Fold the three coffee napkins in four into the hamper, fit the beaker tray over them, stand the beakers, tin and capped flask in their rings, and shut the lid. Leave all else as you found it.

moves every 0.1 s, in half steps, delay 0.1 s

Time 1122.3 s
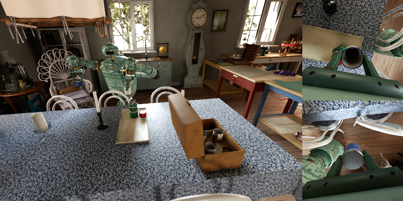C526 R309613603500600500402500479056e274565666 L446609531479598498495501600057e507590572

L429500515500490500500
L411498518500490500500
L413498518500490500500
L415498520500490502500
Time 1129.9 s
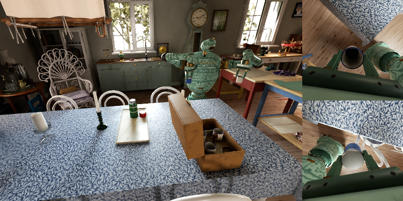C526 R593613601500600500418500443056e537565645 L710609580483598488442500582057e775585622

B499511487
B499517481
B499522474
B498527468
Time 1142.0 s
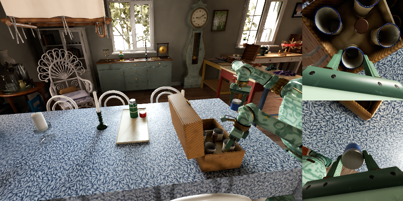C526 R638613461500600500423500564056e666565527 L599642395484598512563501578057e661600341

L502504500
L500506500
L500506500
L502498500
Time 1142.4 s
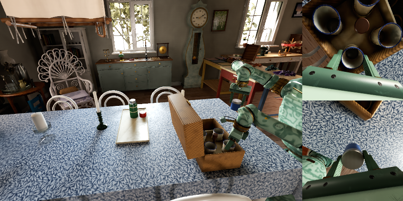C526 R638613461500600500423500564056e666565527 L599643395484598512563501578057e661601341

hold
hold
hold
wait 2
L500498500500500500510
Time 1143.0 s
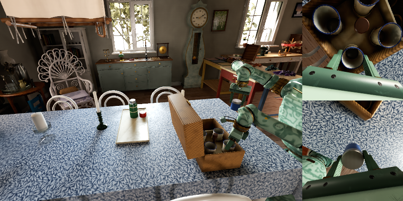C526 R638613461500600500423500564056e666565527 L599643395484598512563501578057e661601341

L500498500500500500508
L502498500
hold
hold
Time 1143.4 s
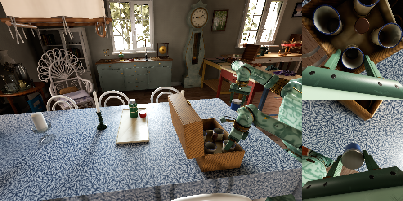C526 R638613461500600500423500564056e666565527 L599643395484598512563501578065e661601341

L502490500
L504476498
L506466498
L506464498
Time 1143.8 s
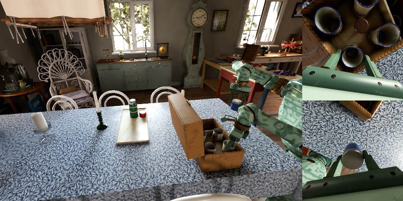C526 R638613461500600500423500564056e666565527 L599640395484598512563501578065e661599340

L510460496
L516456491
L521454487
L523452487
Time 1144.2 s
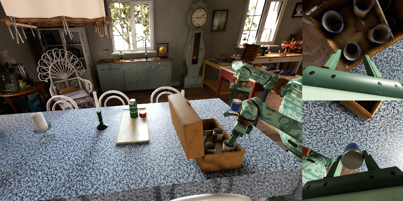C526 R638613461500600500423500564056e666565527 L601632394483598512563501578065e662594339

L518464491
hold
L502496498
hold
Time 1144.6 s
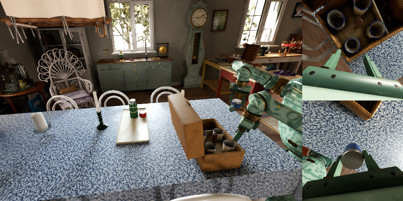C526 R638613461500600500423500564056e666565527 L605625392483598512563501578065e663590336

L502498500
hold
R496500498 L506498496498498498513
R471504489500498500500 L523488481498490496500
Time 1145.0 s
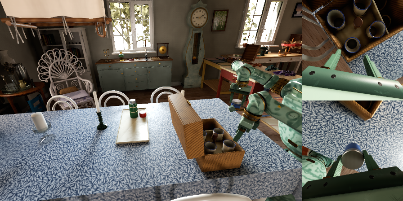C526 R638613461500600500423500564056e666565527 L605625392484598511562501578073e663590336

R445508478500494500500 L541478466498482496500
R435510473500494500500 L548474458498478494500
R433512473500494502500 L550474458498478492500
R433512475498494502500 L550474460498478492500
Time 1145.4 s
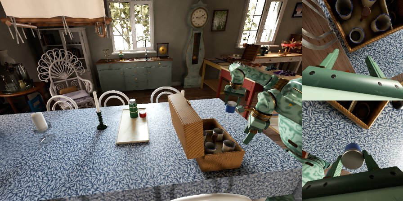C526 R625616456501600501421500561056e660568518 L614620383486599507550500587078e668584326

R435510475498494502500 L552474460498478494500
R435510475500494502500 L552474458498478492500
R437512475 L552476460498478492500
R447514480500498502500 L552484464498476492500
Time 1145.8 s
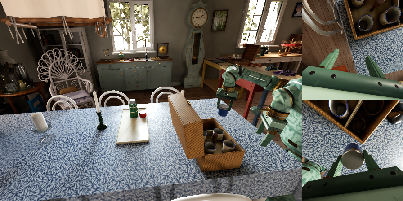C526 R611619451501600500418500558056e654572508 L624615375490599504535500594078e674577318

R457514484 L553492466500472492500
R463514486 L555494466500470492500
R465514486 L557496467500470490500
R465516486 L555496468500470490500
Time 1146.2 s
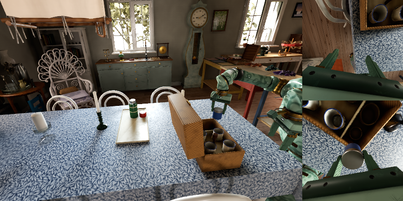C526 R603622448501600500418500557056e651574502 L634614368493600502517500599078e680574312

R463516486 L555496468500470492500
R463516486 L555496468500470492500
R467518485 L551496472500472492500
R480528491 L531498483
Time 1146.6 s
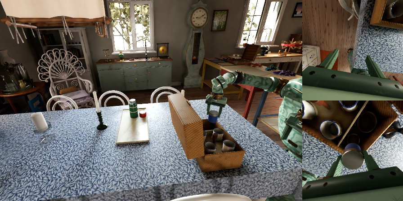C526 R595626445501600500418500557056e649578494 L645614361499600500495499600078e689571305

R494538496 L512498493500494498500
R500544500
R500540500
R500522500
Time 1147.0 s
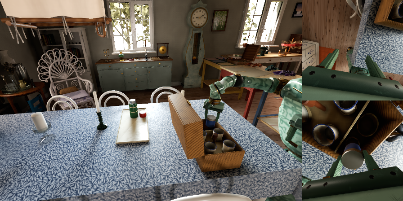C526 R593636444500600500418500557056e647584492 L648613360500600500490500600078e692570303

hold
hold
R502498500
R502504500
R502508500
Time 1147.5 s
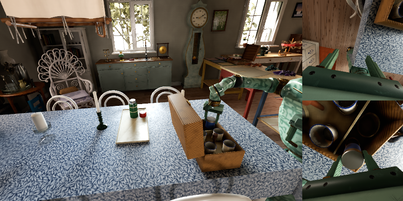C526 R593637444500600500418500557056e647585492 L648613359500600500490500600078e692570303

R502508502
R502508500
R502508500
R500508500
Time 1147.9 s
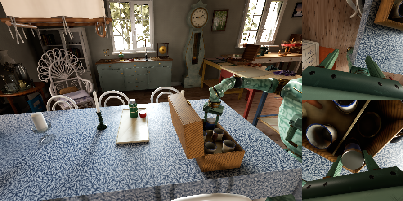C526 R593639444500600500418500557056e647586492 L648613360500600500490500600078e692570303

R500508500
R502508500
R502508500
R502510502
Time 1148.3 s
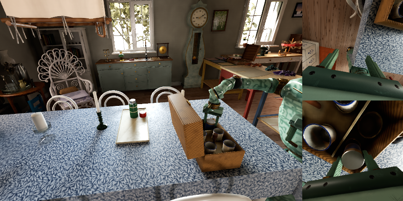C526 R593641444500600500418500557056e647587492 L648613360500600500490500600078e692570303

R502510500
R502508500
R500508500
R500508500
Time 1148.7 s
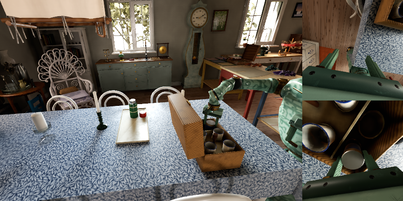C526 R593644444500600500418500557056e647589492 L648613360500600500490500600078e692570303

R502508500
R502508500
R502508502
R502508500
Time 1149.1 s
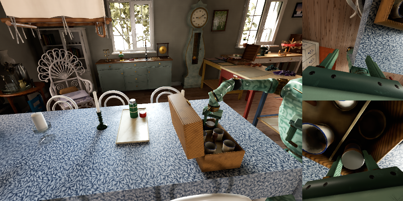C526 R593646444500600500418500557056e647590492 L648613360500600500490500600078e692570303

R502510500
R500510500
R500508500
R502508500
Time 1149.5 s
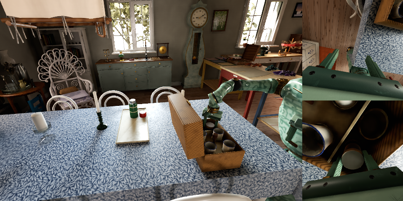C526 R593649444500600500418500558056e647592492 L648613360500600500490500600078e692570303

R502508500
R502508502
R502508500
R500508500
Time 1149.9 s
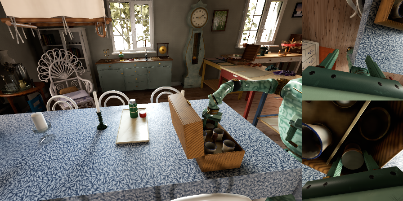C526 R593651444500600500418500557056e647593492 L648613360500600500490500600078e692570303

R500508500
R502508500
R502508500
R502508502
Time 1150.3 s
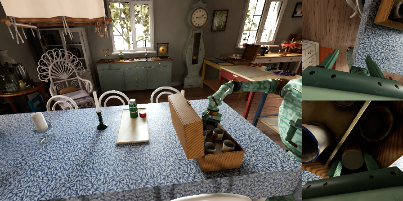C526 R593653444500600500418500557056e647594492 L648613360500600500490500600078e692570303

R502508500
R500506500
R500504500
R502504500
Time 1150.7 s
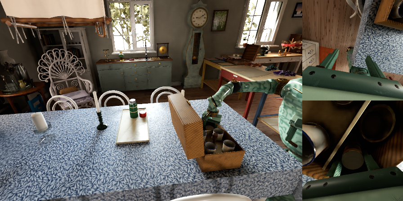C526 R593655444500600500418500558056e647595492 L648613360500600500490500600078e692570303

R502504500
R502504500
R502504500
R502508500
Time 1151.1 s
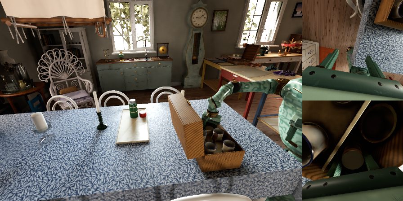C526 R593656444500600500418500558056e647596492 L648613360500600500490500600078e692570303

R502498500
hold
hold
hold
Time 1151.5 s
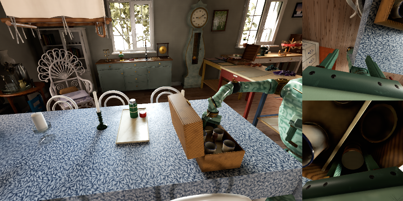C526 R593656444500600500418500558056e647596492 L648613359500600500490500600078e692570303

hold
hold
R500498500500500500510
R500498500500500500509
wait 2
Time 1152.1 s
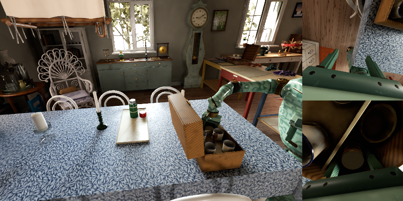C526 R593656444500600500418500558065e647596492 L648613360500600500490500600078e692570303

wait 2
R502492500
R502476502
R500462502
R500458500
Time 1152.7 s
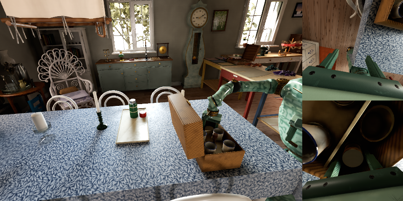C526 R593653444500600500418500557065e647595492 L648613360500600500490500600078e692570303

R502452500
R502442500
R502432500
R502430500
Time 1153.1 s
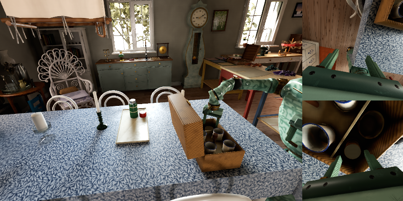C526 R593640444500600500418500558065e647587492 L648613360500600500490500600078e692570303

R508434504498502502540
R525446511494506504540
R539454516490510506536
R543456518490512506500
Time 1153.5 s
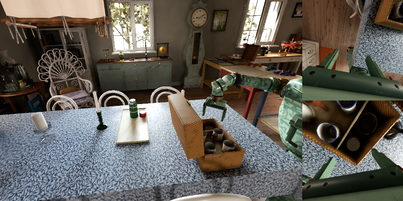C526 R596629446497600497420499560105e648582496 L648613359500600500490500600078e692570303

R543456518490512506500
R543458516490512506500
R535466514492510504500
R518482507
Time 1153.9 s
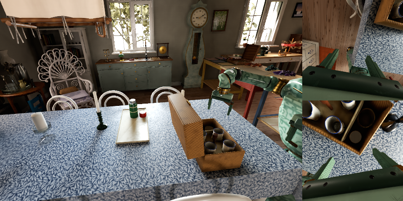C526 R606619449490599490426499567110e654576512 L648613360500600500490500600078e692570303

R506496502498502500500
hold
hold
R500494500506490510500
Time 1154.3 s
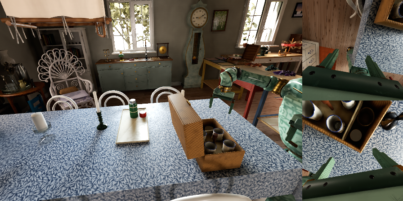C526 R606618450490599490427500568110e654575513 L648613360500600500490500600078e692570303

R498492500513482521500
R496490502515478527500
R496490502515478527500
R498490502517480525500
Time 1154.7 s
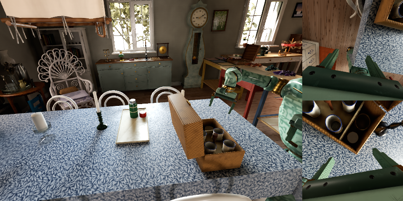C526 R605617450474596497419480555110e655575513 L648613360500600500490500600078e692570303

R498490500517480525500
R498488500515478525500
R498488500515478525500
R498490500515478525500
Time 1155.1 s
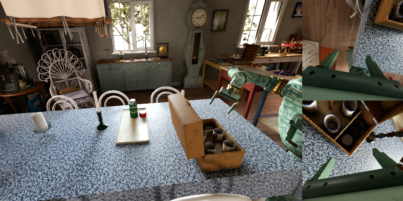C526 R605615450458591503418461541110e655574514 L648613359500600500490500600078e692570303

R498490500515480525500
R498490500517478523500
R500494498519478521500
R502494498519478519500
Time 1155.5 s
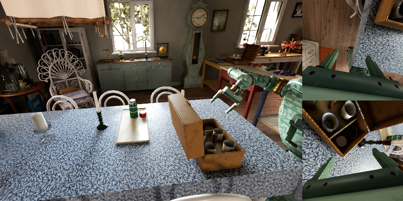C526 R604613450440580506422440519110e656575516 L648613360500600500490500600078e692570303

R502494498517478517500
R502494498517476517500
R502494498517478517500
R502496498511488512500
